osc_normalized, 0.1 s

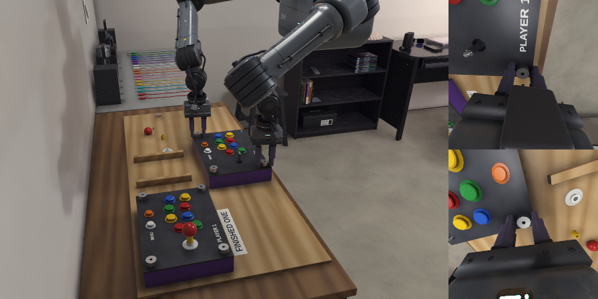R 361 -178 78, 0 0 -100, 99 -11 0, 32. L 191 92 78, 0 0 -100, -99 15 0, 32. Base. Camera 597 1168 720, -22 -86 -46, -97 25 0

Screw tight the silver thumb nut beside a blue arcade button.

[0.000, 0.000, -0.006, -0.005, -0.010, 0.010, 0.67, 0.001, -0.003, 0.001, -0.001, 0.005, 0.015, 0.68, 0.000, 0.000, 0.000]
